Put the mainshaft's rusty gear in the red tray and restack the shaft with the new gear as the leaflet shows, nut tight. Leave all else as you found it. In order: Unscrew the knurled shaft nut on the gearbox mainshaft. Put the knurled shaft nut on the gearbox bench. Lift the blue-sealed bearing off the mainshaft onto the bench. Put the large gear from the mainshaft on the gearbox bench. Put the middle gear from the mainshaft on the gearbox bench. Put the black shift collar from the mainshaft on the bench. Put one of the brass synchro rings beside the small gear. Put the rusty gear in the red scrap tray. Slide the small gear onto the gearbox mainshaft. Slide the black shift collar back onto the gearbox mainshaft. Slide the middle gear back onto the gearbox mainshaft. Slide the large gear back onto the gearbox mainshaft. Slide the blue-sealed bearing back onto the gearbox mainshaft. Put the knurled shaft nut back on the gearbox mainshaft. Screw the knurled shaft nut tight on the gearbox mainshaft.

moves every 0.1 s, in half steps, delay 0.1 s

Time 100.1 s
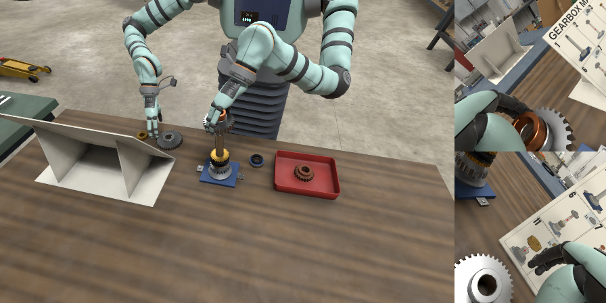C549 R441640397500600500499500400075t513496604i518583605m503583605e412590489 L497598359485598509552500586074t513503605i518417605m503417605e580590392

R536516500 L504516502
R538528500t500506500i500495500m500495500 L504522502
R532536502t500504500i500496500m500495500 L504524502
R520536502t500508500i499495500m500497500 L504532502t503468500i499524501
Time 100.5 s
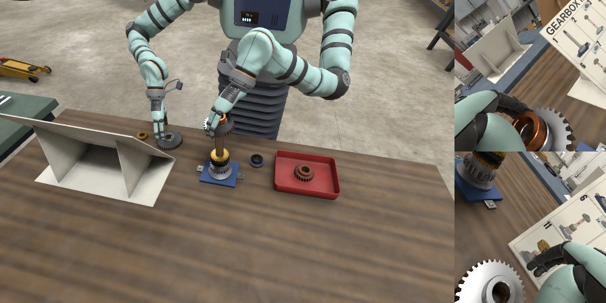C549 R447645397500600500499500400063t513502604i518577605m503578605e416597487 L497603360485598509552500586074t513503605i518417605m503417605e581593394

R508530503t500502500i500498500 L502536502500500502500
R502518504m500499500 L504534500505500511500
L506530499512500519500
L508526499515500526500
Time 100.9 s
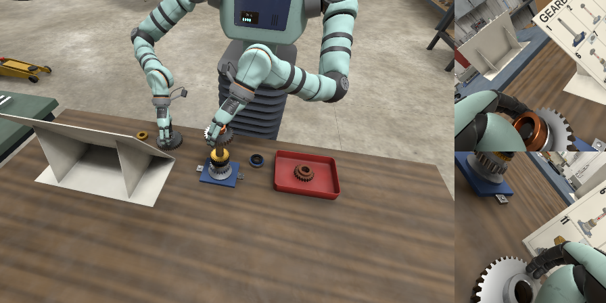C549 R448651397500600500499500400057t513505604i518574605m504575605e417599488 L497612359480597512552500586074t513504605i517417605m503417605e584599397

L508524499515500528500
L506534501512500519500
L506544501507500511500
L504544500
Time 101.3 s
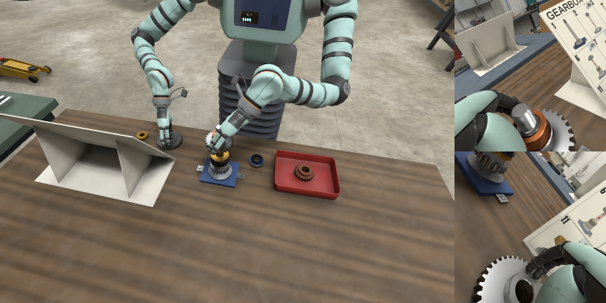C549 R448651397500600500499500400057t513505604i518574605m504575605e417599488 L497620359465591521552500586074t514504605i518418605m503418605e589605402

L504536502
L504526502
L504516502t500468499
L504506500
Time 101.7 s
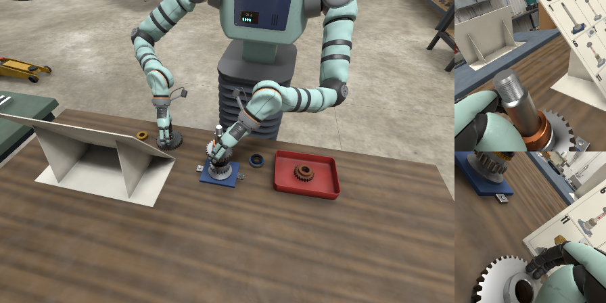C549 R448651397500600500499500400057t513505604i518574605m504575605e417599488 L497628359464591522552500586074t514504605i517418605m503418605e589607404

hold
L504496500
hold
L504494500
hold
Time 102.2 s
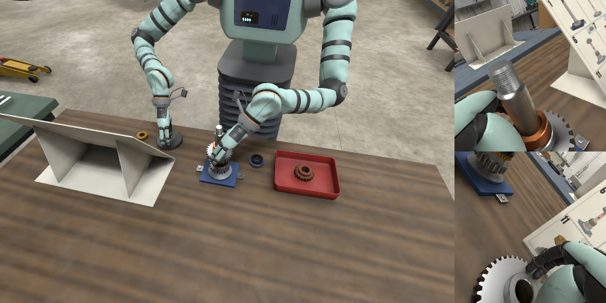C549 R448651397500600500499500400057t513505604i518574605m504575605e417599488 L497629359464591522552500586074t513504604i518418605m503418605e589607404

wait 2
Rt500502500i500499500m500498500 L502496500t500472500i500520501m500508500
Rt500508500i500493500m500493500 Lt500489501i500508501m500503500
Rt500512500i500488500m500488500 L504496502t501500500i500499500m500499500
Rt500512500i500488500m500488500 Lt501501500m500499500
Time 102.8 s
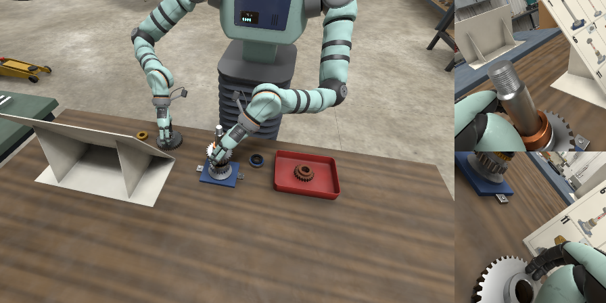C549 R448651397500600500499500400045t513511604i518568605m504569605e417599488 L497629359464591522552500586076t512505604i518417605m503417605e589607404

Rt500511500i500488500m500488500 Lt501502500i500499500m500499500
Rt500502500i500498500m500500499 Lt500502500i500499500m500498500
Rt501517496i499489497m500496498 Lt500503499i500496499m500495500
Rt502530490i499481494m500492496 Lt500503499i500495499m500495500
Rt503535488i499477493m500489497 Li500497499
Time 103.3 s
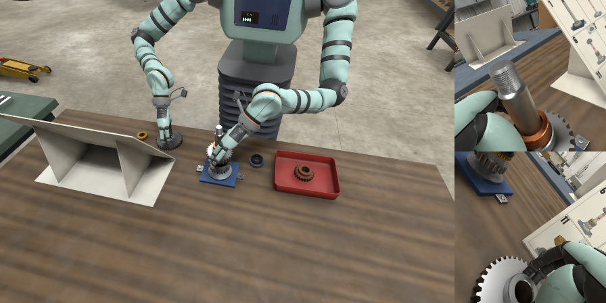C549 R448651397500600500499500400037t513515605i518564605m503564605e417599488 L497629359464591522552500586081t513508604i518413605m503412605e589607404

Rt504535487i499474492m501486496
Lt500501500
hold
hold
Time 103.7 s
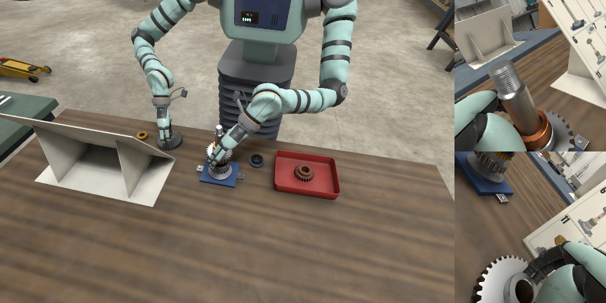C549 R448651397500600500499500400036t513516604i518564605m504564605e417599488 L497629359464591522552500586081t513511603i518411604m503410605e589607404

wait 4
R504494500 L513494495
R504492500 L528488487
R504488500 L540482480498500498500
R502482500 L547480475498500496500
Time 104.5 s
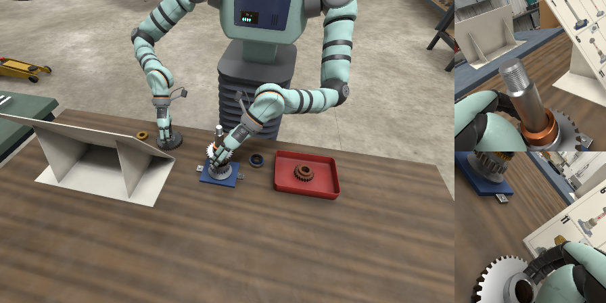C549 R448651397500600500499500400036t513516604i518564605m504564605e417599487 L501627357464591522552500586081t513511603i518411604m503410605e593606403

R502470500 L552486484497500494500
R504456502 L555496496493500489500
R504436502 L561512511488500483500
R504424500 L568530526485500476500
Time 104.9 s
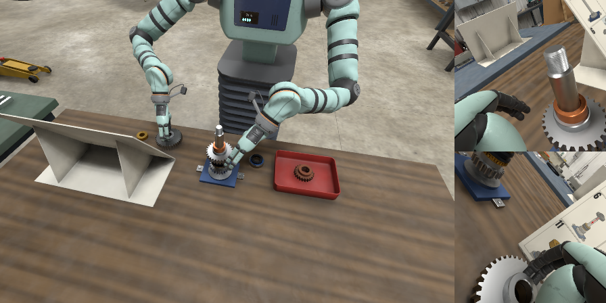C549 R448646397500600500499500400036t513515605i518564605m504563605e416597487 L511626354469593519552500586081t513511603i518411604m503410605e598605403

R506420499 L568540538485500472500
R510422497 L566546544485500472500
R513422493 L560546543485500474500
R513422489 L552542542488500479500
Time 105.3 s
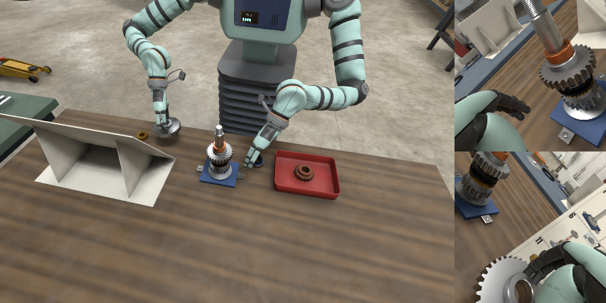C549 R450629396500600500499500400036t513515605i518564605m504563605e411589483 L527636362490599505551501586081t513511603i518411604m503410605e611610410

R517426488 L539534533494500485500
R522426486 L528524523495500491500
R526428483 L515510514
R531432479 L506500505
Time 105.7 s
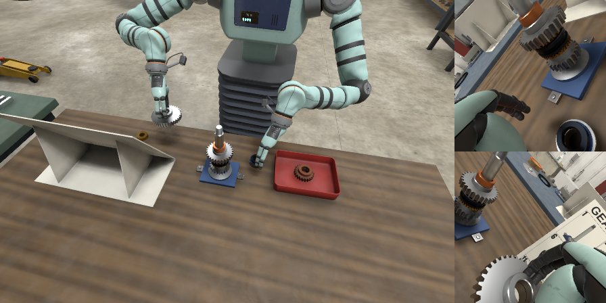C549 R453616394500600500499500400036t513515605i518564605m504563605e410584477 L535643367499600500551501586081t513511603i518411604m503410605e615612415

R535436476
R539440474
R544446471
R548450467
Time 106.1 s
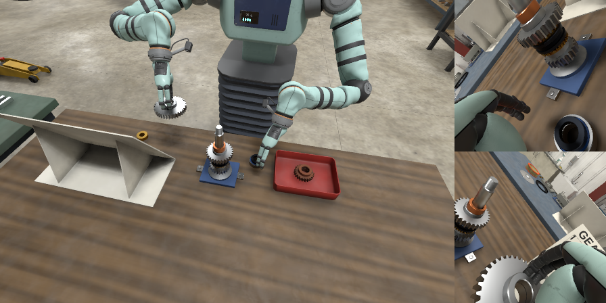C549 R461603387500600500499500400036t513515605i518564605m504563605e412577461 L535643367500600500551500586081t513511603i518411604m503410605e616612415

R550456467e532492433
R552462466e535494436
R554468464
R557472462
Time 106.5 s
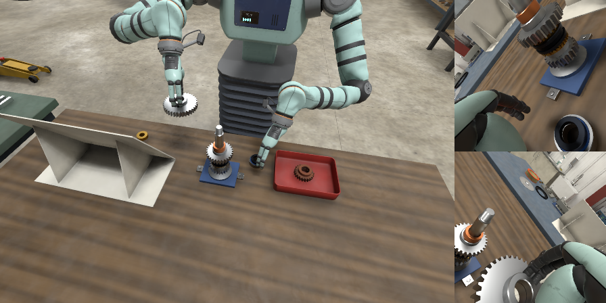C549 R472595379500600500499500400036t513515605i518564605m504563605e419575447 L535643367499600500551500586081t513511603i518411604m503410605e616612415

R557476460
R557480460
R557486462
R557490462
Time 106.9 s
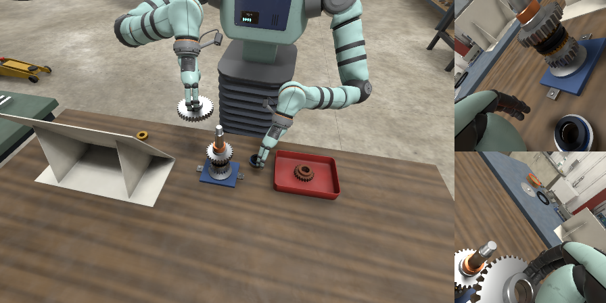C549 R484592370500600501498501400036t513515605i518564605m504563605e430572435 L535643367499600500551500586081t513511603i518411604m503410605e616612415

R554492464
R550494465
R537498474
R524504487
